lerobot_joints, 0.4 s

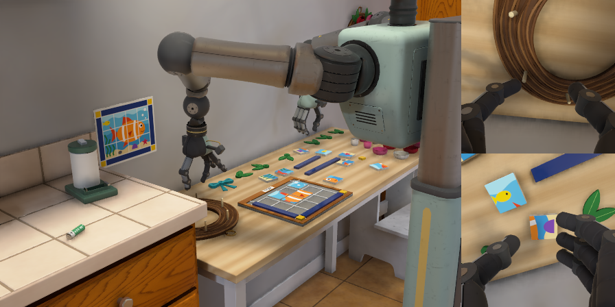R joints 100 33 -126 61 -66 22 39, 654 -361 825, 1 1 -100, 15 99 1, 39, tips 0 -29 145, 23 27 146, 0 27 146, -23 27 146. L joints 104 44 -121 101 -65 3 66, 541 275 817, 6 0 -100, -18 98 -1, 51, tips 0 42 145, 23 -101 131, 0 -26 147, -23 -103 129. Torso joints 673. Base. Camera -686 1192 1410, 72 -62 -32, -66 -75 -3
{"right_j1.pos": 100.2, "right_j2.pos": 33.3, "right_j3.pos": -125.8, "right_j4.pos": 61.2, "right_j5.pos": -65.8, "right_j6.pos": 21.5, "right_j7.pos": 38.7, "right_grip.pos": 31, "right_thumb_x.pos": 0.0, "right_thumb_y.pos": -29.0, "right_thumb_z.pos": 144.8, "right_index_x.pos": 23.0, "right_index_y.pos": 27.3, "right_index_z.pos": 146.5, "right_middle_x.pos": 0.0, "right_middle_y.pos": 27.3, "right_middle_z.pos": 146.5, "right_ring_x.pos": -23.0, "right_ring_y.pos": 27.3, "right_ring_z.pos": 146.5, "left_j1.pos": 103.7, "left_j2.pos": 44.5, "left_j3.pos": -121.2, "left_j4.pos": 100.9, "left_j5.pos": -65.3, "left_j6.pos": 2.7, "left_j7.pos": 65.5, "left_grip.pos": 40, "left_thumb_x.pos": 0.0, "left_thumb_y.pos": 42.3, "left_thumb_z.pos": 145.0, "left_index_x.pos": 23.0, "left_index_y.pos": -101.2, "left_index_z.pos": 130.5, "left_middle_x.pos": 0.0, "left_middle_y.pos": -25.9, "left_middle_z.pos": 146.8, "left_ring_x.pos": -23.0, "left_ring_y.pos": -102.8, "left_ring_z.pos": 129.0, "t1.pos": 672.7, "forward.pos": 0.0, "left.pos": 0.0, "turn_left.pos": 0.0}

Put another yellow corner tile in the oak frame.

{"right_j1.pos": 100.2, "right_j2.pos": 33.3, "right_j3.pos": -125.8, "right_j4.pos": 61.2, "right_j5.pos": -65.8, "right_j6.pos": 21.5, "right_j7.pos": 38.7, "right_grip.pos": 31, "right_thumb_x.pos": 0.0, "right_thumb_y.pos": -29.5, "right_thumb_z.pos": 145.4, "right_index_x.pos": 23.0, "right_index_y.pos": 27.9, "right_index_z.pos": 146.3, "right_middle_x.pos": 0.0, "right_middle_y.pos": 27.9, "right_middle_z.pos": 146.3, "right_ring_x.pos": -23.0, "right_ring_y.pos": 27.9, "right_ring_z.pos": 146.3, "left_j1.pos": 104.4, "left_j2.pos": 47.2, "left_j3.pos": -123.8, "left_j4.pos": 91.5, "left_j5.pos": -63.8, "left_j6.pos": 5.7, "left_j7.pos": 54.9, "left_grip.pos": 19, "left_thumb_x.pos": 0.0, "left_thumb_y.pos": 25.3, "left_thumb_z.pos": 145.1, "left_index_x.pos": 23.0, "left_index_y.pos": -103.0, "left_index_z.pos": 129.5, "left_middle_x.pos": 0.0, "left_middle_y.pos": -13.3, "left_middle_z.pos": 146.9, "left_ring_x.pos": -23.0, "left_ring_y.pos": -102.9, "left_ring_z.pos": 129.2, "t1.pos": 672.9, "forward.pos": -0.1, "left.pos": -0.1, "turn_left.pos": 0.0}
